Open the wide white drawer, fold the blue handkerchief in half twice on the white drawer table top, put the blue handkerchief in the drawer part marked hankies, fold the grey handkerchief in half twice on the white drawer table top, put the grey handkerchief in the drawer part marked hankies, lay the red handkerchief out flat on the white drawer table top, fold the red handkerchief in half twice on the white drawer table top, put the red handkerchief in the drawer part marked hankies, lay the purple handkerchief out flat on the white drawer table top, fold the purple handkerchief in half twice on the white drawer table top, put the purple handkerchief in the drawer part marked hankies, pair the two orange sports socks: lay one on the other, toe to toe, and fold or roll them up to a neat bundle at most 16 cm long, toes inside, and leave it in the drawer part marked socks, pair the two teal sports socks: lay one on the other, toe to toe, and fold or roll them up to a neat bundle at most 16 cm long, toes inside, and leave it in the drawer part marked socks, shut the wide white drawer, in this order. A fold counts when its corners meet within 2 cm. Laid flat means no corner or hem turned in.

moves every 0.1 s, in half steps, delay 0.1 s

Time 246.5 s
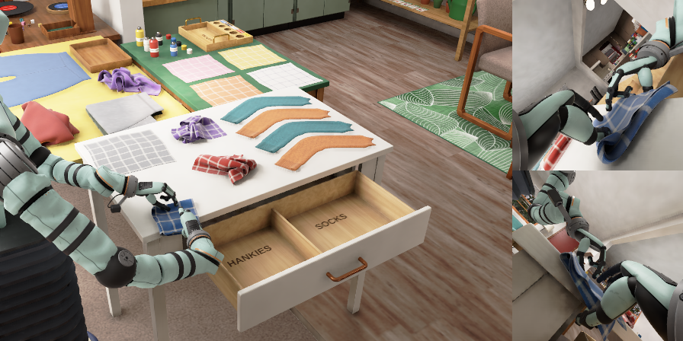C533 R451754565471559576479419555041t513503605i513576605m506537562e423713473 L442747575555583508418556488006t513474604i513447605m506464563e333731608

hold
Rt500505500i500494500
R496498498
R496496496t500505500i500495500 Lt499507501
R496494494t500504500i500495500
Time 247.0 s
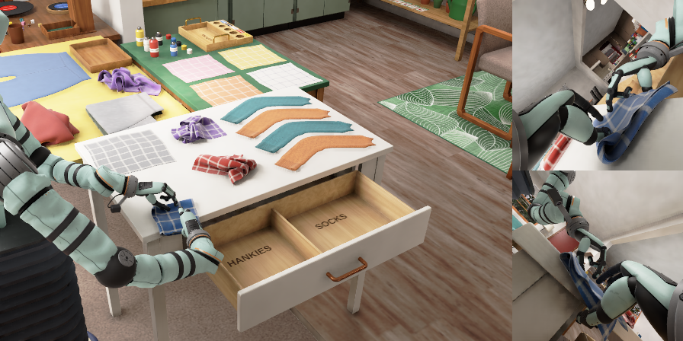C533 R451754565471559576479419555036t513506605i513572605m506537562e423713473 L442747575555583508418556489006t513474604i513447605m506464563e333731608

R498494495t500503500i500495500
R498496495t500503500i500495500
R496496496t500504500i500495500 Lt499507501
R496496496t500504500i500495500
